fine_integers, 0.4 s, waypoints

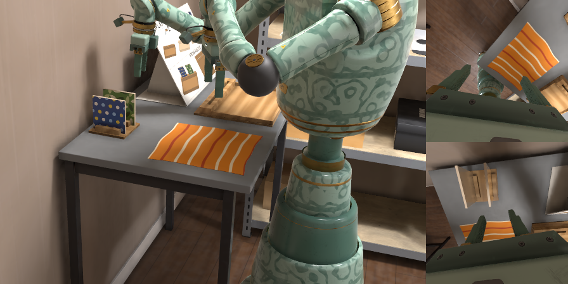R 497 -319 187, 8 -3 -100, -38 -93 -1, 50. L 348 21 255, 0 0 -100, 0 -100 0, 110. Base. Camera 728 1522 800, -23 -88 -42, -97 23 5
49699,-31912,18696,30702,-6058,1299,4992,34783,2131,25469,-31404,-10,7,11000,0,0,0

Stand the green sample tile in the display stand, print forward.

53437,-32889,18177,30001,-7868,1986,4992,34737,2137,25554,-31412,-21,9,11000,-92,30,-6
